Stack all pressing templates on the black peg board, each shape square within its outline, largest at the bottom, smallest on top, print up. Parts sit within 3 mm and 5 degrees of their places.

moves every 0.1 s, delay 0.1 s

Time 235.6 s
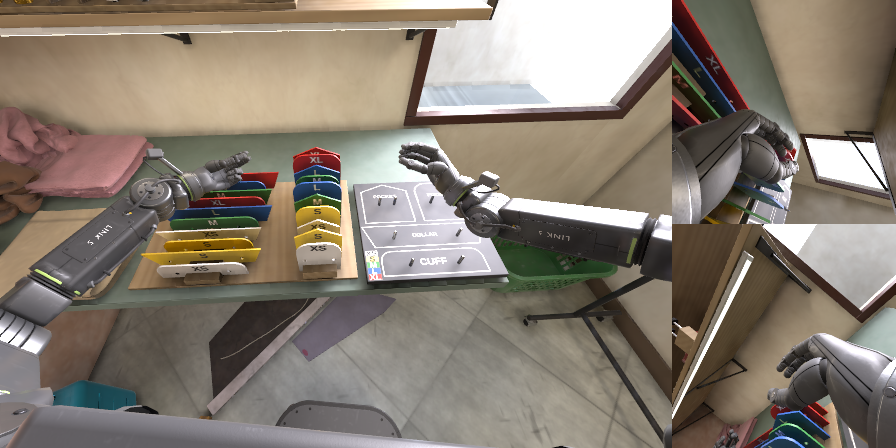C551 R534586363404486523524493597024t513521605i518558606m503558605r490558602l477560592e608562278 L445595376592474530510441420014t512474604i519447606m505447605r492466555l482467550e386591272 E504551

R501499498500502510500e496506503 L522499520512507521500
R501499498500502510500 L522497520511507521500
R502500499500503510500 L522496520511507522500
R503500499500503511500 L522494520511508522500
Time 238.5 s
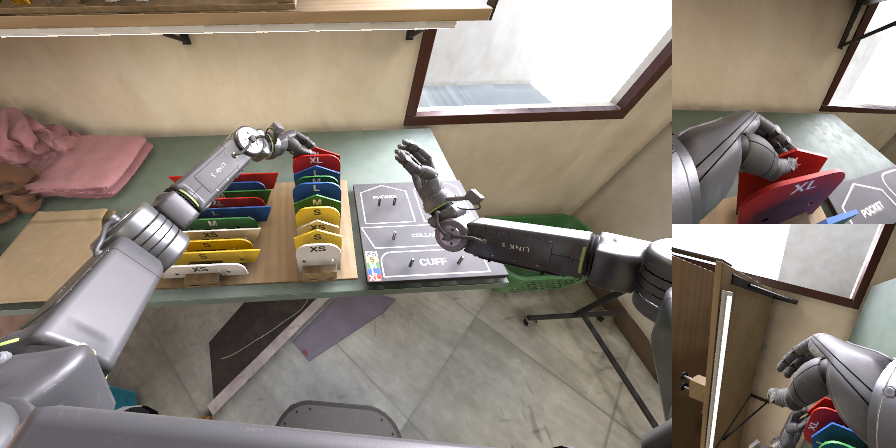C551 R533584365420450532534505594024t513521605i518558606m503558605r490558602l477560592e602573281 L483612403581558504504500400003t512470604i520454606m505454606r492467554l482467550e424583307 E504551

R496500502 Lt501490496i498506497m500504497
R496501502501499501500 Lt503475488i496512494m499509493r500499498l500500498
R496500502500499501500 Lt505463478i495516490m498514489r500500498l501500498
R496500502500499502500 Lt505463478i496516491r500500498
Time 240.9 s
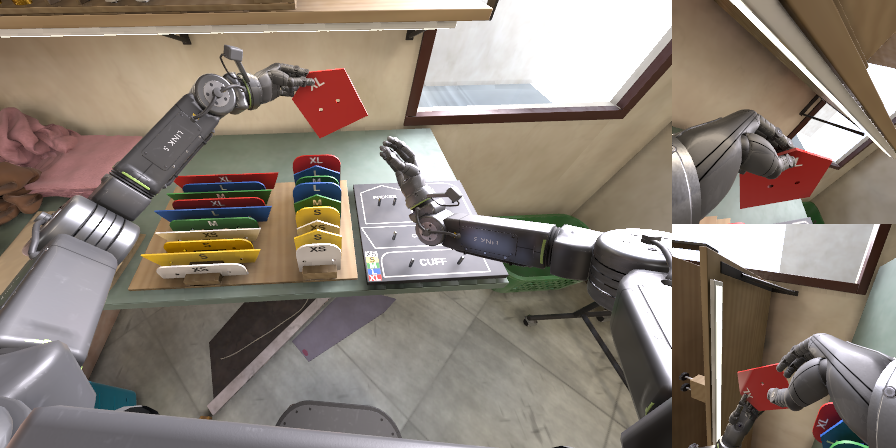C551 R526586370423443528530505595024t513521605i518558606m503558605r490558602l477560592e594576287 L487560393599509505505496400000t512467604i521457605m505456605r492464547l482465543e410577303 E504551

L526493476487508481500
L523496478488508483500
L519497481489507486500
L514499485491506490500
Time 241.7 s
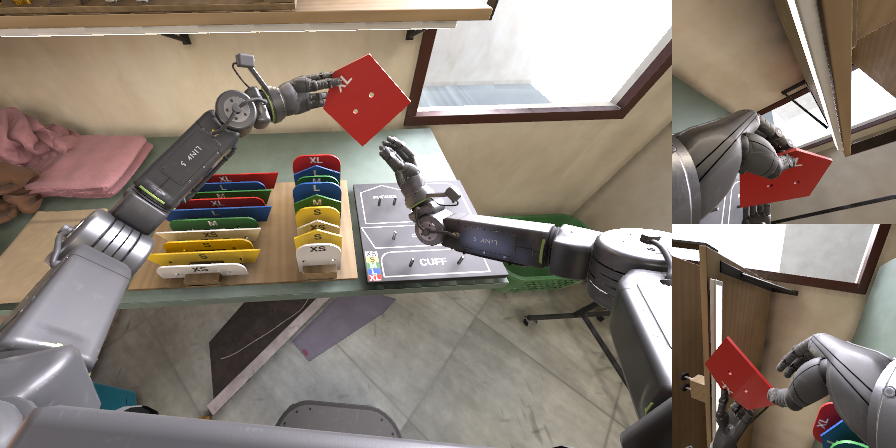C551 R526586370423443528530506595024t513521605i518558606m503558605r490558602l477560592e593576287 L498557382598481494489475404000t512467604i521457605m505456605r492464547l482465543e412582302 E504551

hold
hold
R499496500503501499500
R497491502505503497500
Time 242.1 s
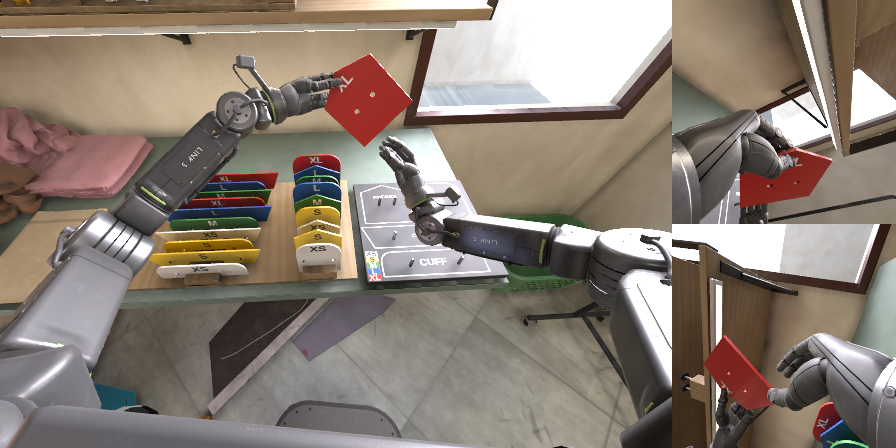C551 R526586370423443528530505595024t513521605i518558606m503558605r490558602l477560592e593576287 L498557382598480494489475404000t512467604i521457605m505456605r492464547l482465543e413583302 E504551

R491484505507504495500
R483478508507505495500
R477476509505504496500
R473477509t500504500i500496500m500498500r500497500l500497500
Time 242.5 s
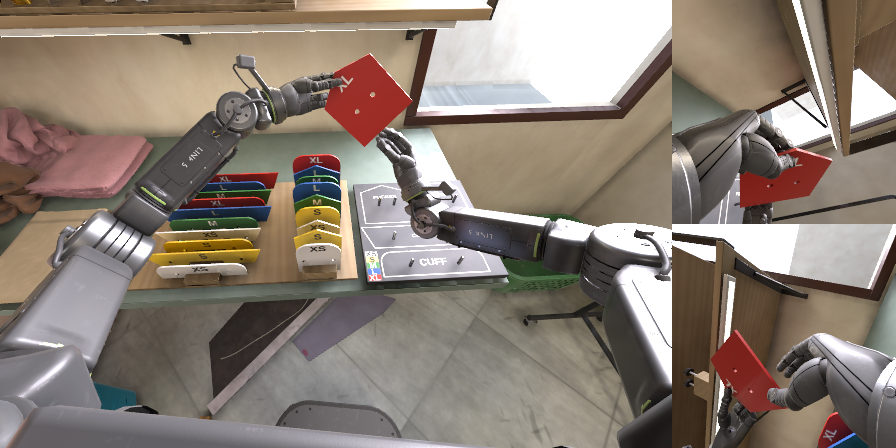C551 R522580373421445527535496594024t513521605i518558606m503558605r490558602l477560592e590575290 L499557382598480494489475404000t512467604i521457605m505456605r492464547l482465543e412583302 E504551

R475481508t500506500i500494500m500495500r500495500l500495500
R479485506i500494500r500495500l500495500
R487490503t500505500i500494500m500495500r500495500l500495500
Rt500505500i500494500m500495500r500495500l500495500
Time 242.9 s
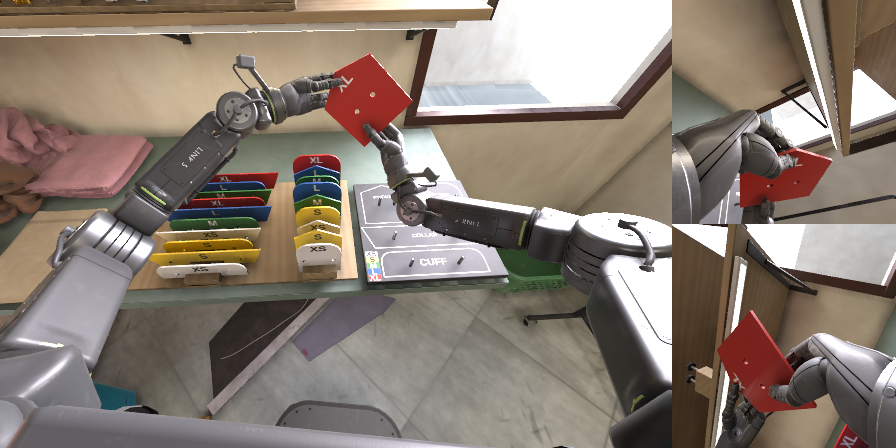C551 R515575376421446528536495593014t513527605i518552606m503553605r490553602l477555592e587574292 L499557382598480494489475404000t512467604i521457605m505456605r492464547l482465543e413583302 E504551

Rt500505500i500494500m500495500r500495500l500495500
Rt500505500i500493500m500495500r500494500l500495500
R500499499t500505500i500494499m500495500r500494500l500495500 Lt507465478i494519490m499517489
Rt500500499i500498499m500495500r500494500l500495500 L500499498
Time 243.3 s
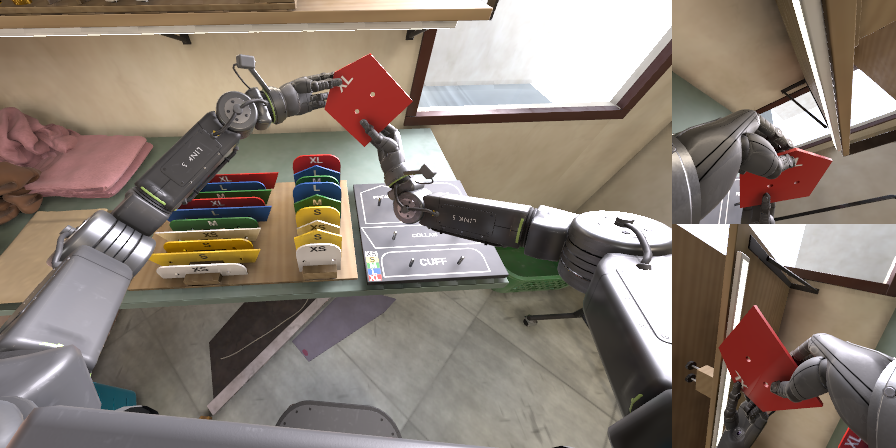C551 R514575376421446528536496593003t513531605i518546607m503547605r490546603l476548592e586574293 L498557382598480494489475404000t512467604i520457605m505456605r492464547l482465543e413583302 E504551

Rm500495500l500495500
Rt500511496i499492498m500499499r500495500l500494500
Rt502526489i499485494m500497497
Rt505537480i498478490m501494495 Lt505472486i496515493m499513493
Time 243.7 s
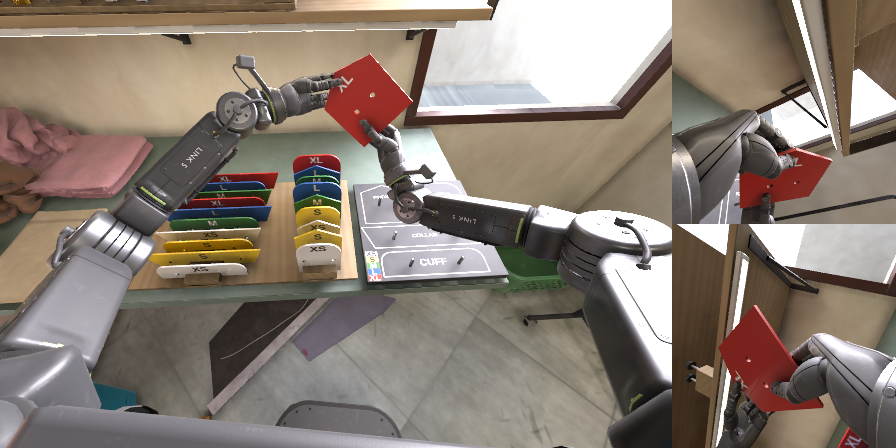C551 R514575376421446528536496593000t513531604i518546606m503543605r489541603l476543592e586574293 L498557382598480494489475404000t512467604i520457606m505456605r492464547l482465543e412583302 E504551

R501500499t505537478i496475487m501492495r500498499 L501500499t502490497i499505498m500505498
R501501499t505538477r502492496l501499500 L501502499t500501500i500499500m499500500
Rm500492496r502491495 Lt500501500i500499500m499499499
Ri497475487r502492496 Lt500502500i500498500m499499499
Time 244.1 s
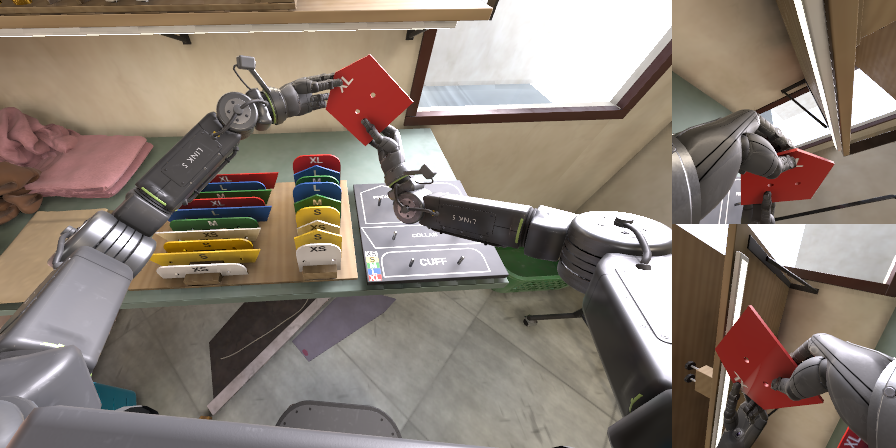C551 R514575376421446528536496593000t514534604i519545606m505543604r490539603l477541592e586574293 L499558382598479494489475404001t512469604i520455606m505454606r492464547l482465543e413583302 E504551

Rt504536477i496474486r501494497 L501499498t500502499i500498499m500498499
Lt500505500i499493500m499495500r500501501l500500501
Lt501506500i499492500m500494500r500500503l501502502
Lt501503500i500494500r500502505l500502504
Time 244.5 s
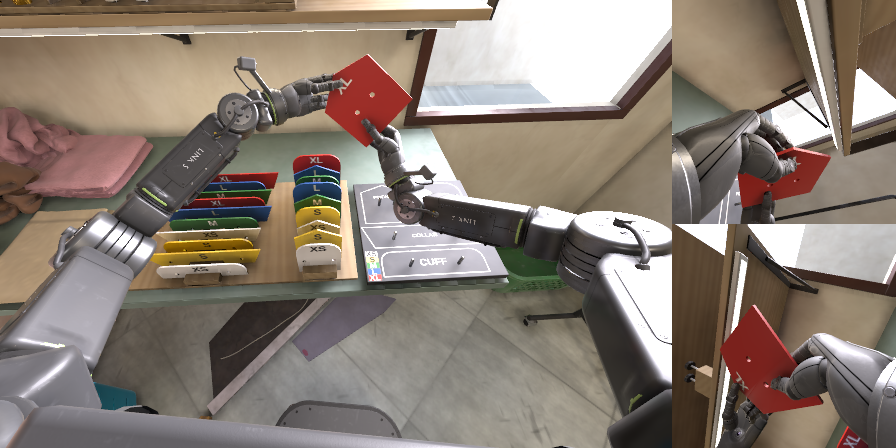C551 R514575376421446528536496593000t515534604i518546607m505543604r489538602l477540592e586574293 L499558382598479494489475404010t512473604i520450606m504450605r492465548l482466544e413583302 E504551

Lt501501500r500501503l500501503
L499500499r500502503l500500502
L490502500r500501503l500500501
Rt502536477r502495497 L479505501501500501500l500500501
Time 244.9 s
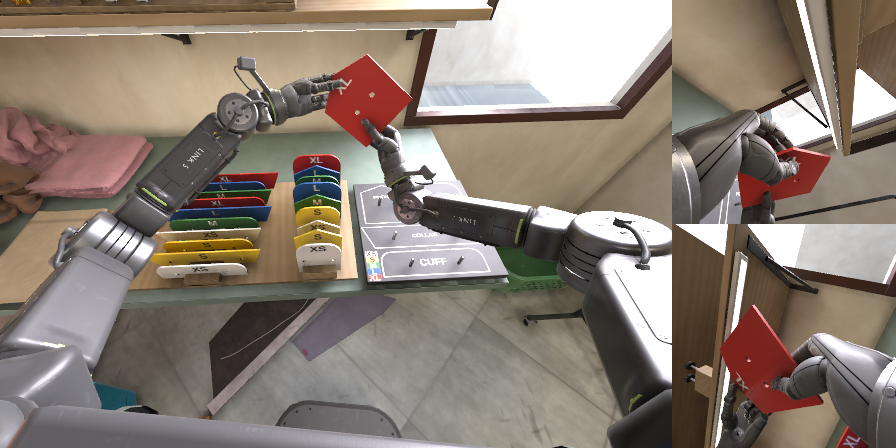C551 R514575376421446528536496593000t515534604i518546606m505543604r489538602l477540592e586574293 L499558382598479494489475404014t513474604i520447605m505447605r492466552l482467547e413583302 E504551

L466510503501500503500l500500501
R500500498 L459514503502500506500r500500502l501500501
R501502499498500501500 L464519501504499511500l501500501
R502504499495499501500e500498501 L475523498506499516500l500500501
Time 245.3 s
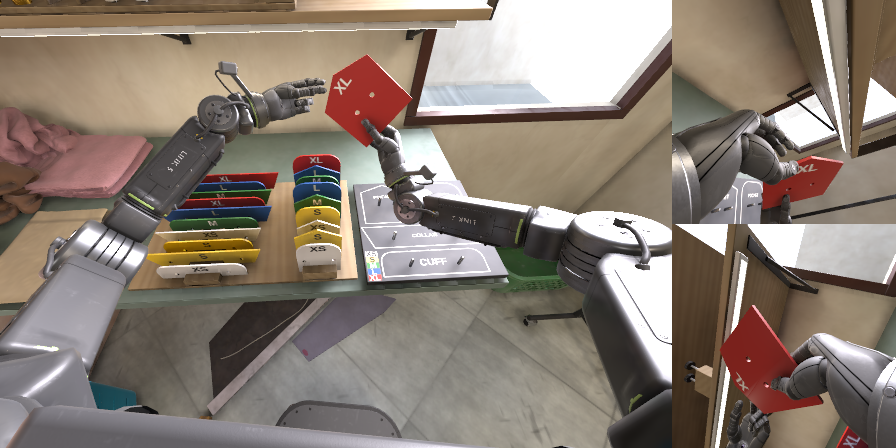C551 R514575376421446528536496593000t514534604i518546606m505543604r490538602l477540592e586574293 L488561383598484494490476404014t513474604i520447605m505447605r492467555l482467548e410585300 E504551

R504507500491499502500e503496500 L485525497508499520500l500500502
R506510500488498503500 L492525496508499522500
R507514501485498505500 L495523498507499523500
R507516500483498505500 L495521500506500524500
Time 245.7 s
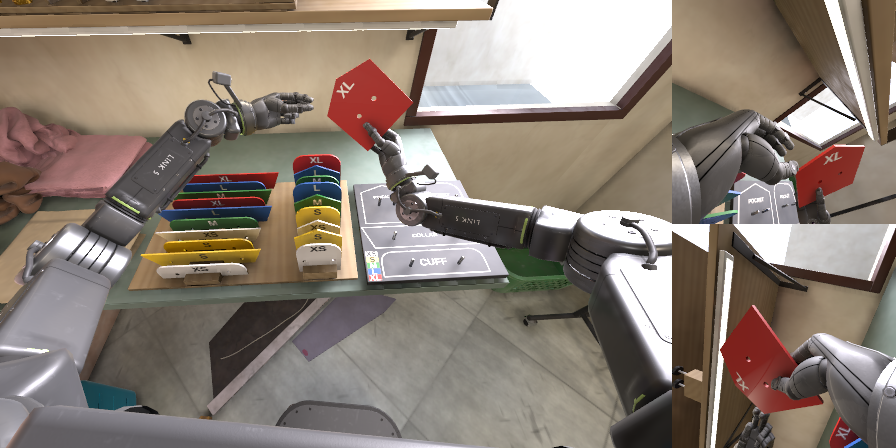C551 R516579377422447533534508594000t515534604i518546607m505543604r490538602l477540592e588573292 L483571383599509495496483401014t513474604i520447605m505447605r492467556l482467550e404583297 E504551

R507518500481498506500 L495520503506500524500
R508518500480498506500 L494518506506500524500
R508518500479499506500 L495517508505499524500
R508517500479499506500 L495516510505499524500
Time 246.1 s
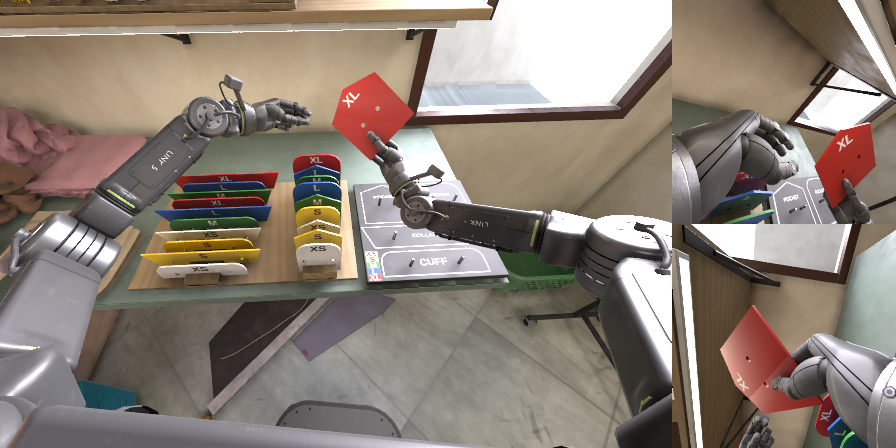C551 R518584377425449542531528591000t515534604i518546607m505543604r490538602l477540592e590574290 L481578385595532496499489401014t513474604i520447605m505447605r492467556l482467550e403579298 E504551

R508517500479500506500 L495515511504499524500
R508517500479501506500 L494515513504499524500
R508517499479502506500 L495517514504500523500
R507517498479502506500t502536478i496473485m499494497 L496522514504500523500
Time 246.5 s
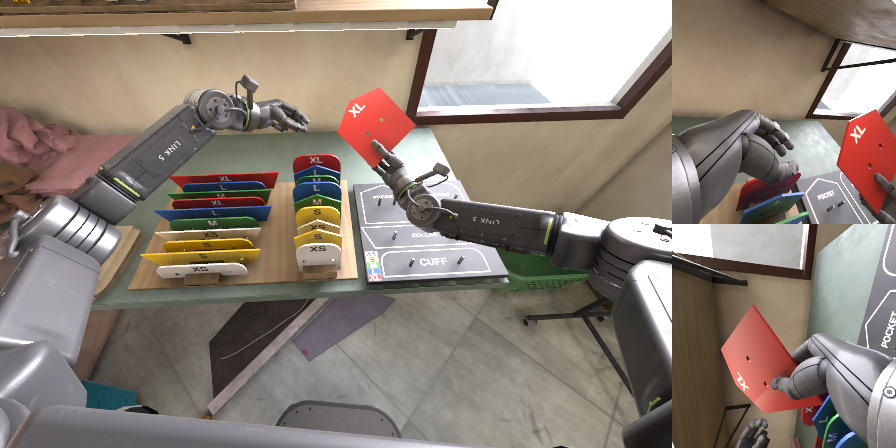C551 R521591378429455554528551581000t515534604i518546607m505543604r490538602l477540592e593572289 L479585389583556499503494400014t513474604i520447605m505447605r492467556l482467550e405574301 E504551

R507518498479503506500 L499530512503500521500
R507517498478505505500 L502536510503499518500
R506517497478506505500 L504535506502499513500
R506516497479507505500 L504528503
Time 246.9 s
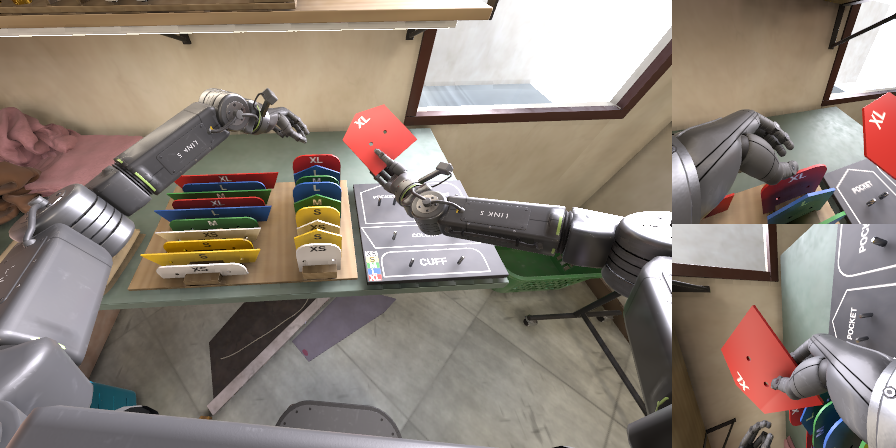C551 R523597378434465566527571565000t514534604i518546607m503543604r490538602l477540592e595569288 L478595393568573501503499400014t513474604i520447605m505447605r492467556l482467550e409572305 E504551

R505515496479509505500 L503517501
R505514495480510504500 L501508499501500501500
R504513495480512503500e491477510
R503513494481513502500t501535478i496472485e487478512
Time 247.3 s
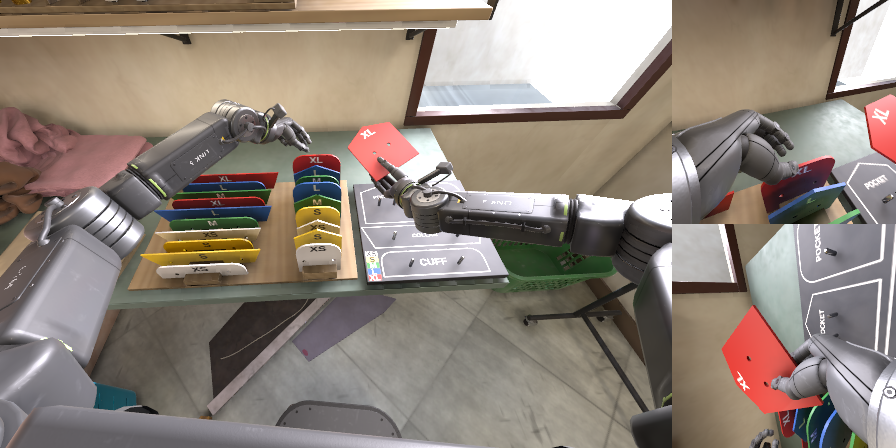C551 R526604377444480581528587541000t514534604i518546607m503543604r490538602l477540592e594562290 L479601394565576502503500400014t513474604i520447605m505447605r492467556l482467550e411574305 E504551

R503512494481514502500
R502511493482515501500
R502511493482515501500
R502512493483515500500
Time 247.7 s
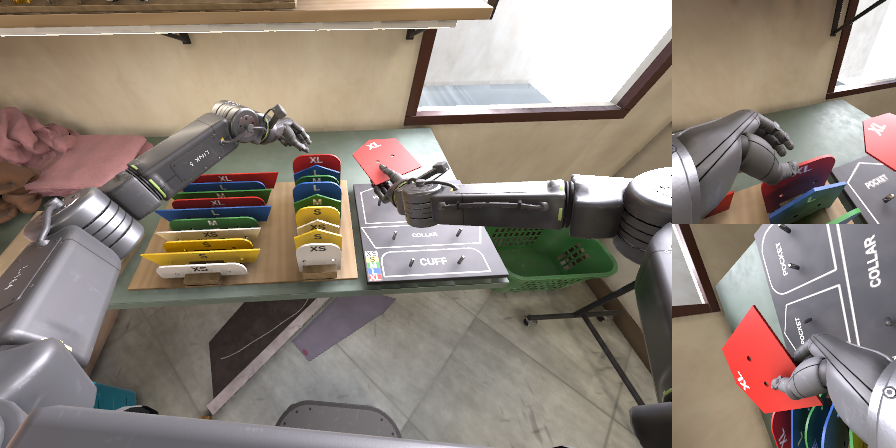C551 R527608376457495590530593520000t514534604i518546607m503543604r490538602l477540592e591557293 L479601394565576503503500400014t513474604i520447605m505447605r492467556l482467550e411574305 E504551

R502514494483515500500
R502516494484515500500
R501520494484515501500
R502525494485514501500
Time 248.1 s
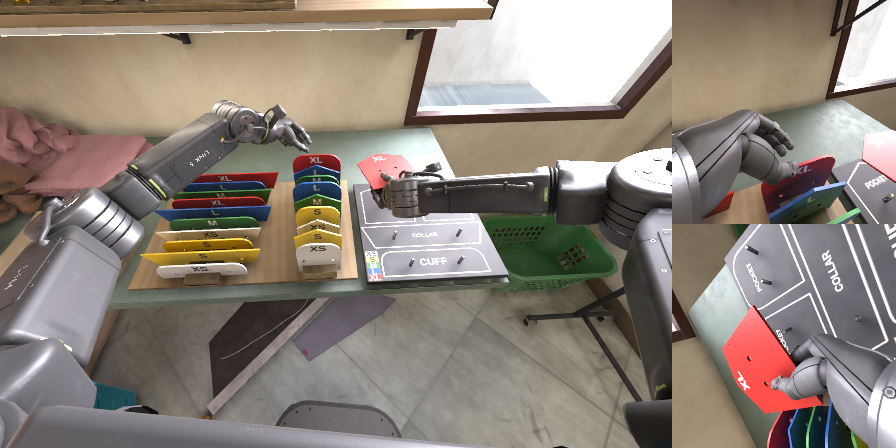C551 R528614374474514596531595494000t514534604i518546607m503543604r490538602l477540592e585554297 L479601394565576503503500400014t513474604i520447605m505447605r492467556l482467550e411574305 E504551

R502530495487512501500
R501533495489510500500
R501530497493507500500t500535478i496471484
R501524497
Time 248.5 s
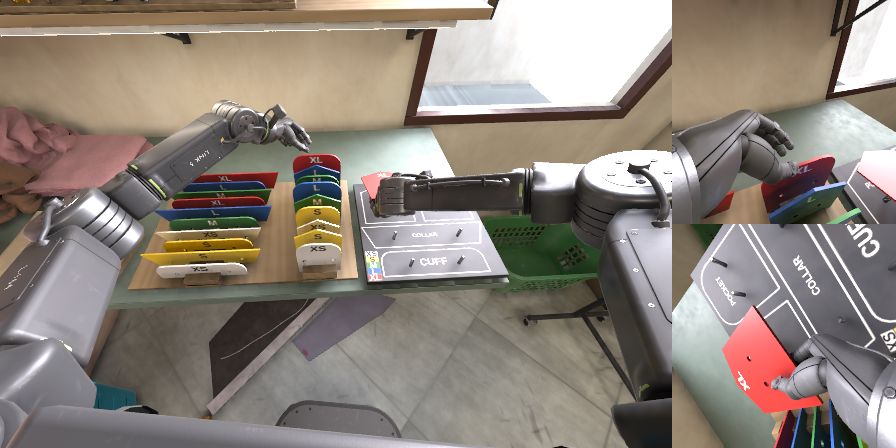C551 R529625373486527595528593478000t514534604i518546607m503543604r490538602l477540592e580558299 L479601394565576503503500400014t513474604i520447605m505447605r492467556l482467550e411574305 E504551

R501514498
hold
hold
hold
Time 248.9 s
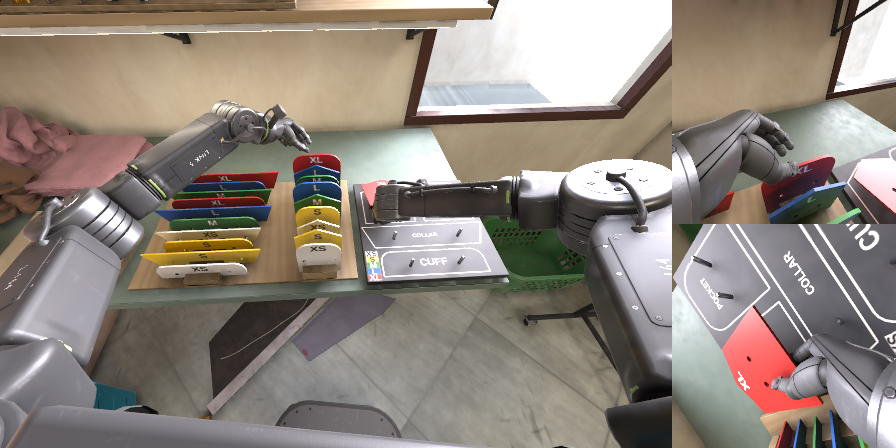C551 R529629373487528595528593476000t514534604i518546607m503543604r490538602l477540592e579560300 L479601394565576503503500400014t513474604i520447605m505447605r492467556l482467550e411574305 E504551

hold
R500499498500502498500 L503506499
R499500497501504497500 L505513499
R499504497501505496500t500535479m501495498 L507520499500499500500
R499508497501504497500 L508522499t500499500i500502500m501502500
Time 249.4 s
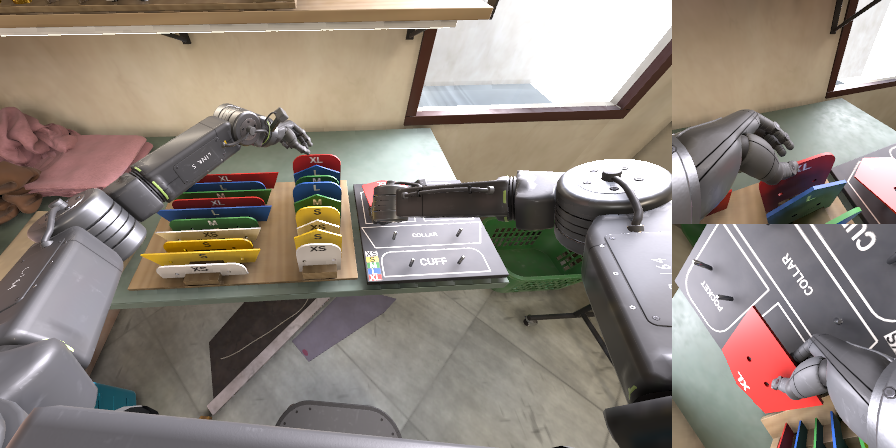C551 R529629373490528595529593476000t514534604i518546607m503543604r490538602l477540592e578560300 L480604394565576502503500400014t513474604i520447605m505447605r492467556l482467550e412575305 E504551

R499510498498503497500 L509520499t500497500i500505500m501504500
R500509498495502498500 L509516499500500500500m500504500
R500507499492501499500 L507510499t500497500i500505500m500505500
R500505499490500500500 Lt500497500i500505500m500505500
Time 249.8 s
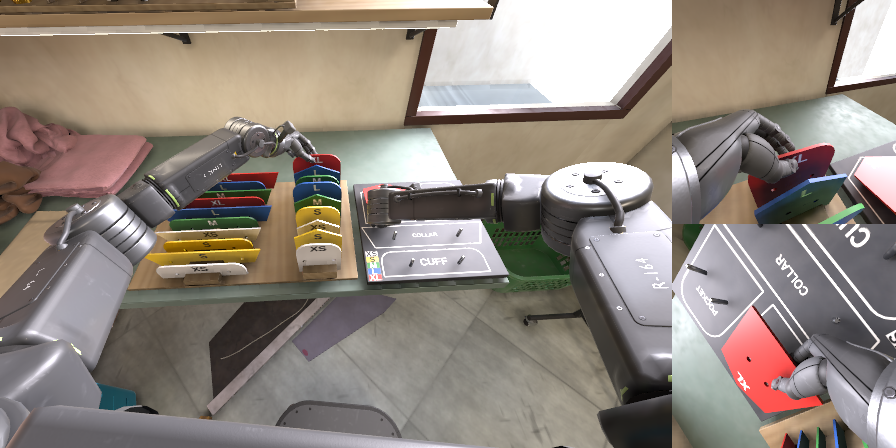C551 R529632372494531595531591472000t514534604i518546607m504543604r490538602l477540592e575562301 L482610394565576503504500400008t513472604i520452605m505451605r492467555l482467550e414577305 E504551

R500504500487500500500 Li500505500m500505500
R500504500485500499500 Lt500502500i500505500m500505500
R500503500484500499500 Lt500492497i499504498m499503498r500499501l500500499
R501504500484500499500 Lt502479491i497509495m499508494r500499499l500500498
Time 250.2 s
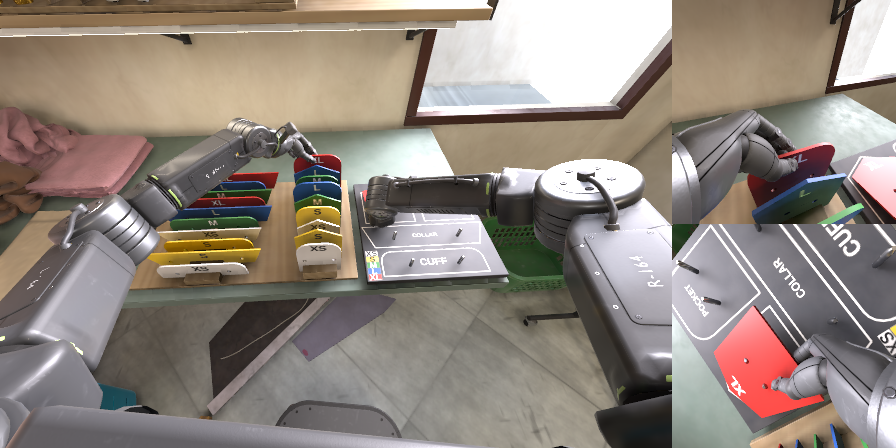C551 R529634373494544590531586460000t514534605i518545606m504543604r489539602l477540592e573561302 L483611395564576503504500400003t513472604i520457606m505457605r492467554l482467550e415578306 E504551

R501505501485500499500 Lt504467482i496514491m499513490r500500498l501500498
R501505501487500499500t500529485i497479490m500496498r501495497l501498499 L501501499t505466480i496515491m499514491r500500498l501500498
R500505500490500499500t499512496i499494498m500499500r500498499l500499500 L501493499t505466480r500500498l501499498
R500504500492500500500t500502500i500502501m500502501r500501500l500501500 L501484500t505467481i497515492r500500498
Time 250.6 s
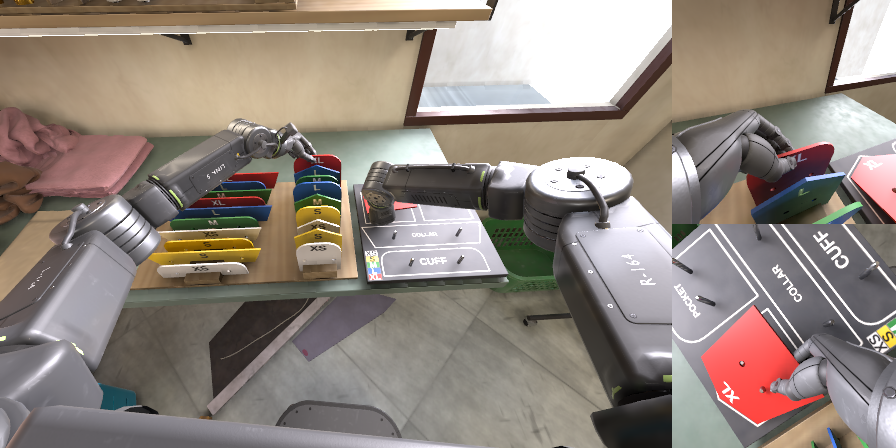C551 R529635373495557582532579448000t513530605i518542606m504541604r489539602l477540592e570561304 L483611395564576503504500400000t513468603i519458604m504458603r492466551l482467548e416578306 E504551

R500503501494500499500t500503499i500504501m500503501r500503501 L499470500r500500498l500500498
R501501501494500499500t500503498i500504500m500504500r500504501l500503500 L493461499t503474487i497513494m499511494r500500498l500500498
Rt499503499i500502500m500504500r500504500l500503500 L479459498t503476488i497512494m499510494r500500498
R500499499496500500500t499500498i500509500m500506500r500507500l500507500 L465461497t503473486i497514493m499512493l500500498
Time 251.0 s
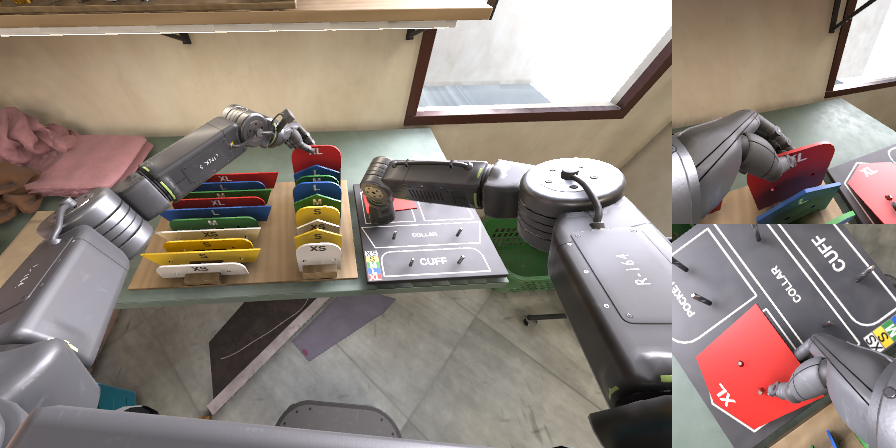C551 R529636373495562578532575442007t514527605i518548606m504545604r489542603l477543592e568562303 L481600395565576503504500400000t513468603i520457605m506457604r492465549l482466545e413573306 E504551

R499500494t499499499i500508499m500506501r500510500l500511500 L452465496500500498500t504469482i496516491m497514491r500499498
R497500488t498499499i500506498r500507500l500510500 L449466496500500496500t504468481m497515490l500499498
R496499483t499500500i499502498r500505500l500505500 L463463497501501490500i497517490m498515490
R495499480m500503501l500503500e503493500 L485460498502502483500r499499500
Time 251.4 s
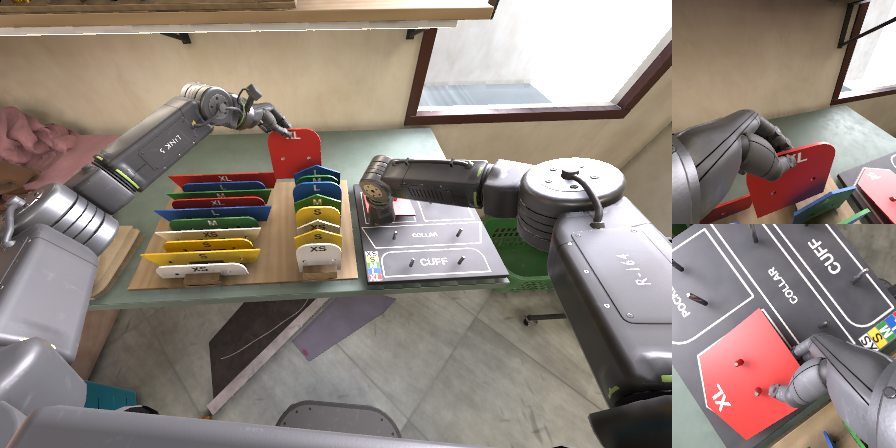C551 R528636370495564577532574441014t513526605i518555605m504550605r489551602l477553592e569561303 L466589394568573503504500400000t513467603i519457605m505457604r492465547l482466543e404569302 E504551

R496499480i499499499r500502500l500501500e503494500 L510461500503502478500
R498499480i500498500 L528464501503502476500
R499500480i500497500m499502500 L538469500502502475500
R500498482i500497500 L541473498500503475500
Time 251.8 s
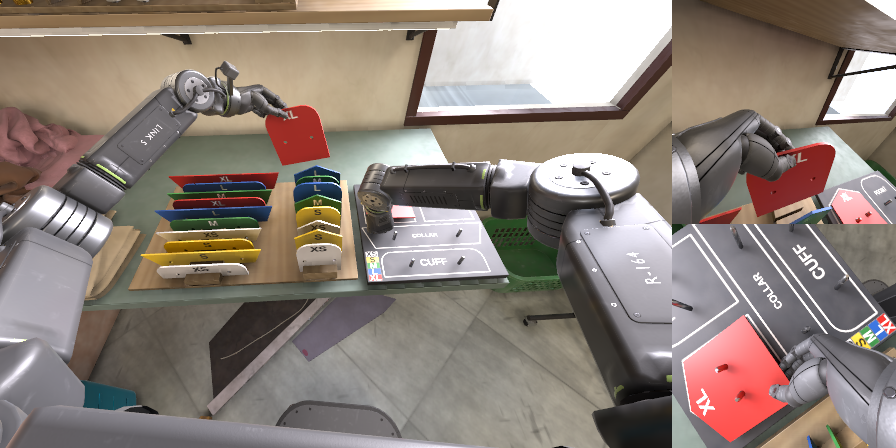C551 R527636365495564577532574441014t513526605i517555604m504551605r489552602l477554592e570560303 L470578394582557503502502400000t513467603i519457604m505457604r491464547l482465543e404570302 E504551

R500487487i500497500m499503500 L539479495498504475500
R501474493500499499500 L535483493495505475500
R502460497502497499500i500499501m500501500 L531487491493506476500
R504454499505494499500m500499500 L528489489491507476500
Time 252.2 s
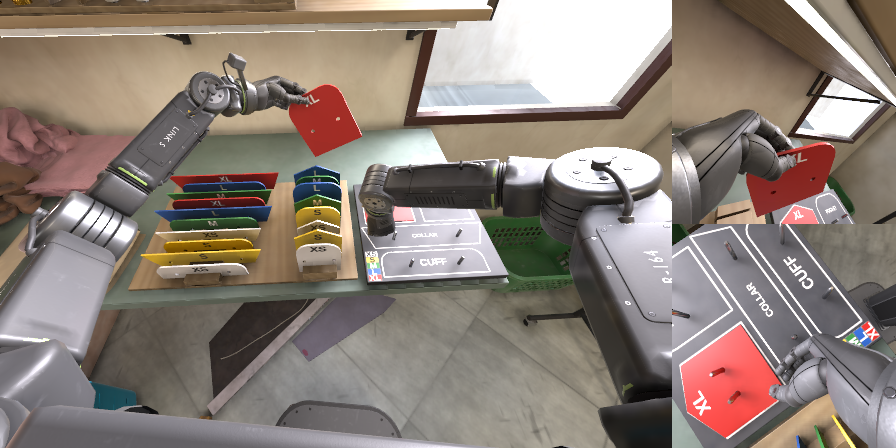C551 R526630361494563577533574442014t513526605i517552605m503554605r489552602l477554592e574555302 L484570393596529496497497400000t513467603i519457604m505457604r491464547l482465543e411576304 E504551

R507459501510490498500 L525492487489507477500
R509468502514486497500t500497500i500503500m501502500r500503500l500503500 L523494486488508478500
R511477503517484497500t500495500i500506500m501505500r500506500l500506500 L521496485487508479500
R511482503518483497500r500505500 L519498485487509480500
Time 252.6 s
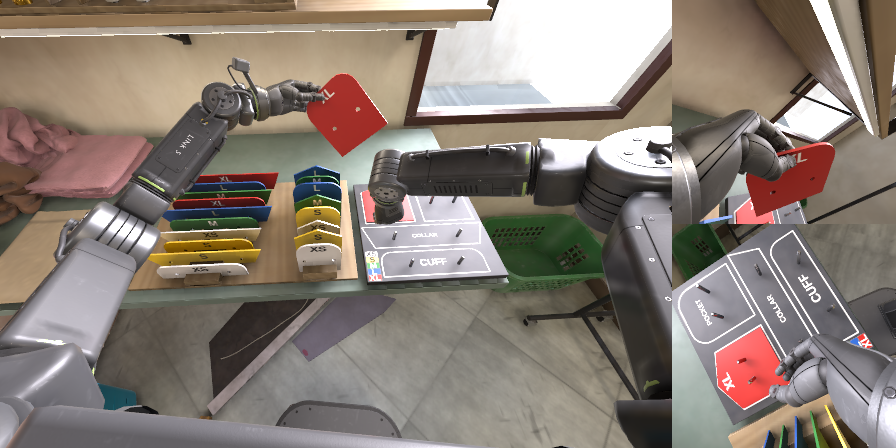C551 R529618362485553584542580457018t513524605i517554605m504555605r489555602l477557592e581549299 L492567388599503485486486402000t513467603i519457604m505457604r491464547l482465543e416582304 E504551

R512485503518482497500m500503500 L516499485488508482500
R511487502518482497500 L514499486489507485500
R511487502518482496500 L510499488492506488500t503469482i496516492l500499500
R510487502519483496500 L507500491494505491500
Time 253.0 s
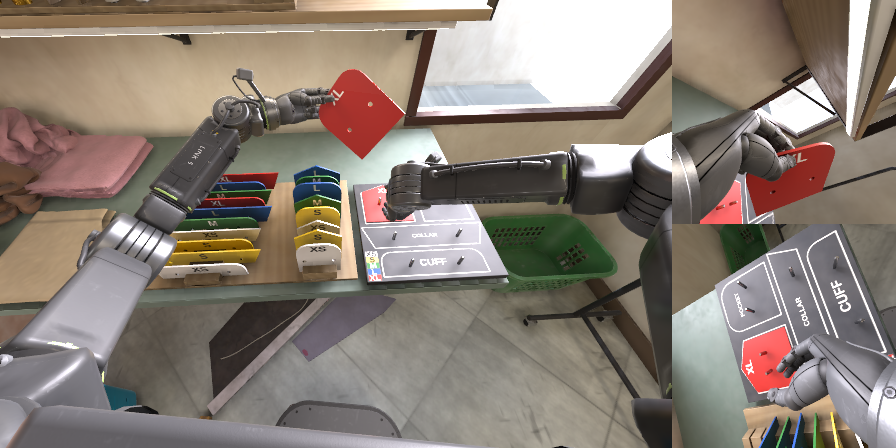C551 R531613363471538588550584480023t513522605i517557605m504558605r489558602l477560592e587547296 L496566384596484479476477406000t513467603i519457604m505457604r491464547l482465543e419586304 E504551

R509488502519484496500 L504500494
R508488501520485496500
R507488501520486496500 L501499498
R506488501521486495500
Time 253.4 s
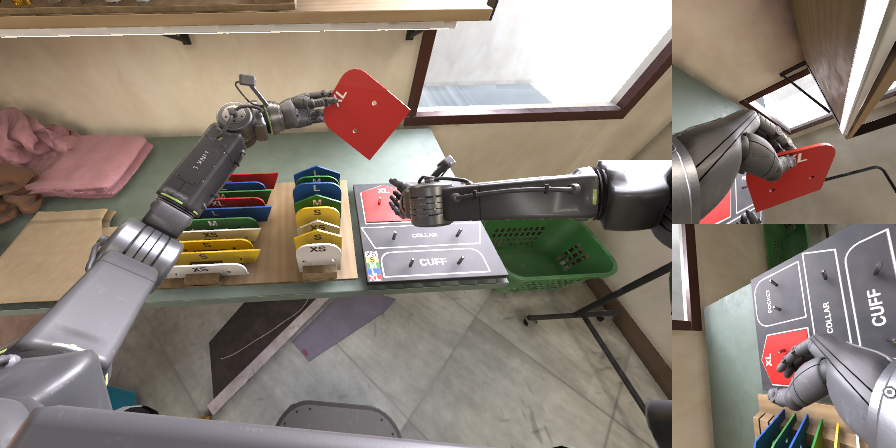C551 R534608364455519587556582511024t513522605i517557605m504558605r489558602l477560592e596549290 L497566383595478476471475408000t513468603i521457605m505457604r491464547l481465543e421588303 E504551

R505487501522487495500
R505488500522488495500
R504488499523489495500
R503488499523489495500
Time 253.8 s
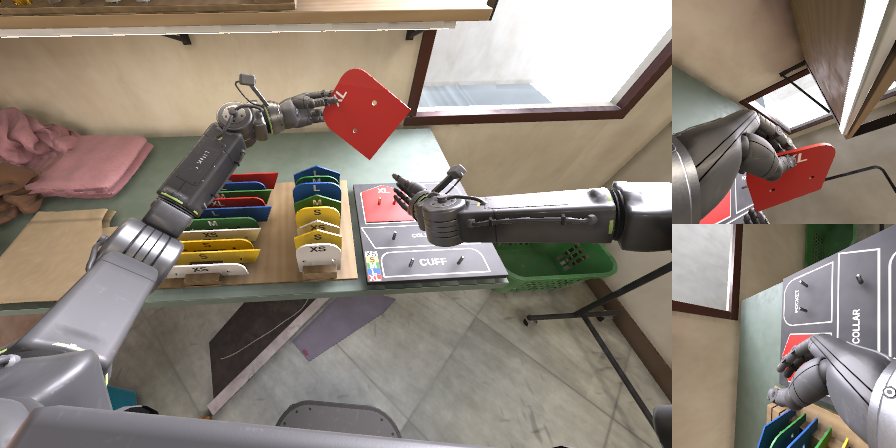C551 R535604365445503583558574535024t513522605i517557605m504558605r489558602l477560592e600552287 L497566383595478476471475408000t513468603i521457605m505457604r491464547l481465543e421588303 E504551

R502488499524490496500
R502488499524491496500e506517493
R501488499524492496500
R500488499524492496500
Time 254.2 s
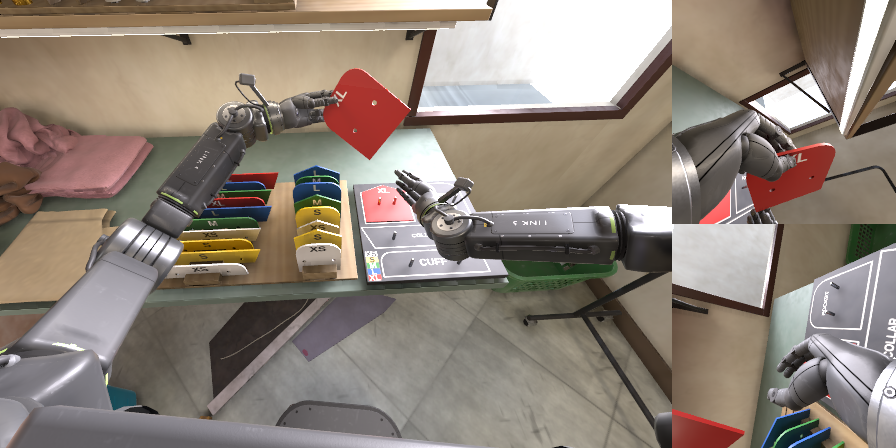C551 R536599365435484574556556562024t513522605i517557605m504558605r489558602l477560592e603559283 L497566383595478476471475408000t513468603i521457605m505457604r491464547l481465543e421588303 E504551

R499488499524492496500
R499488499524492496500
R498487500524492495500
R497486501524492495500
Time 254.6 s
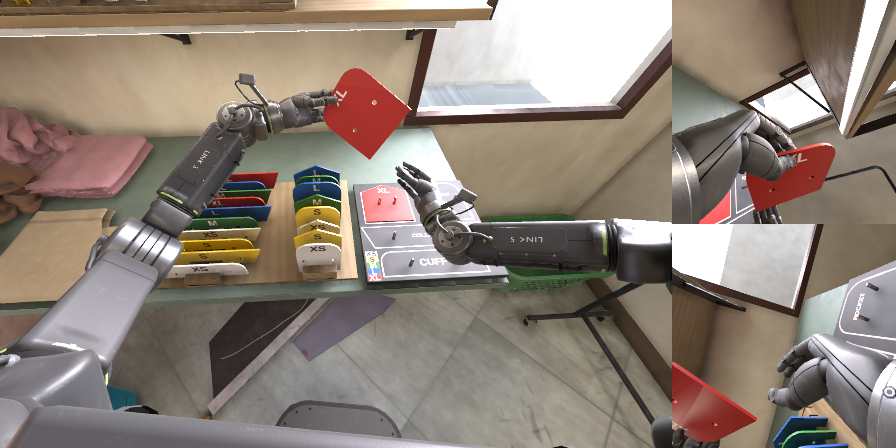C551 R535596364428471563552537577024t513522605i517557605m504558605r489558602l477560592e604562282 L497566383595478476471475408000t513468603i521457605m505457604r491464547l481465543e421588303 E504551

R495485502524492496500
R493484503523493496500e488507510
R488485504519494497500
R486485505514496497500
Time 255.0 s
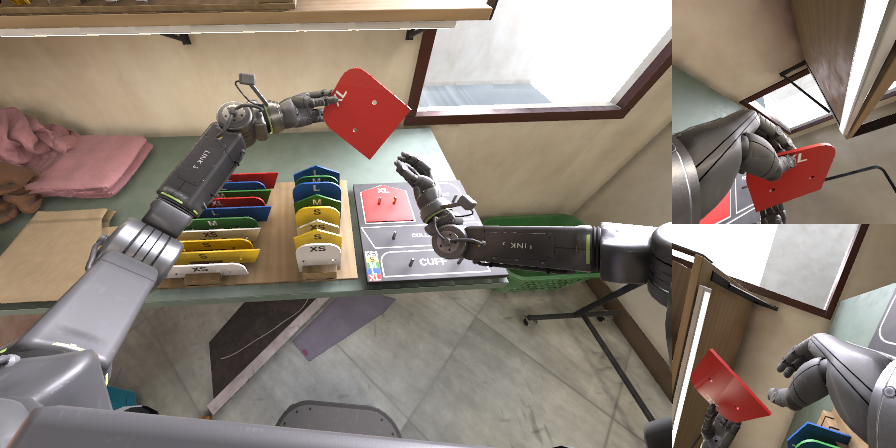C551 R533590365421460546546509588024t513522605i517557605m504558605r489558602l477560592e601566284 L497566383595478476471475408000t513468603i521457605m505457604r491464547l481465543e421588303 E504551

R488489503509497499500
hold
hold
hold
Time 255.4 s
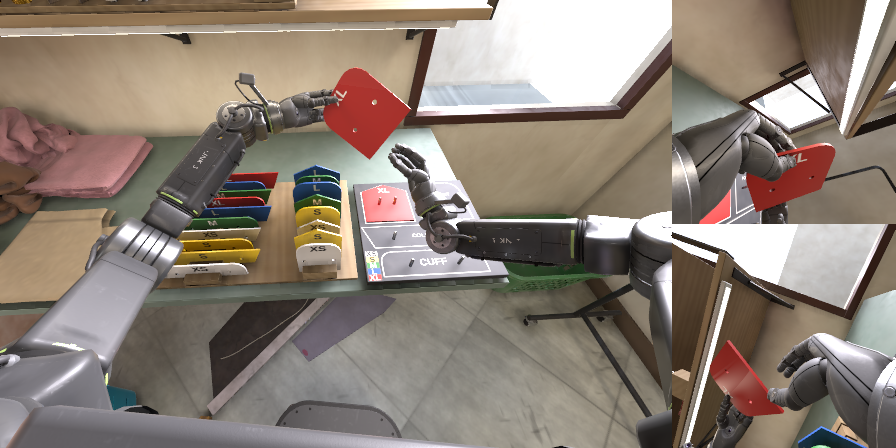C551 R530587366419457540543502590024t513522605i517557605m504558605r489558602l477560592e598566286 L497566383595478476471475408000t513468603i521457605m505457604r491464547l481465543e421588303 E504551

hold
R495496500500503500500
R488492502501505500500
R480487505501505501500
R473484509
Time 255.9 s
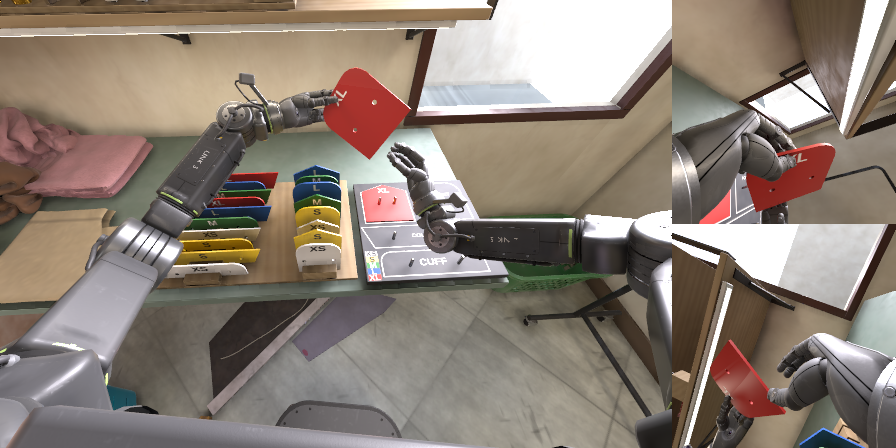C551 R529586366420457542546502589024t513522605i517557605m504558605r489558602l477560592e598567287 L497566383595478476471475408000t513468603i521457605m505457604r491464547l481465543e421588303 E504551

R472483511501502501500
R473484512t500504500i500497500m500497500r500497500l500497500
R478487510t500506500i500495500m500495500r500495500l500495500
R482489508t500506500i500495500m500495500r500495500l500495500
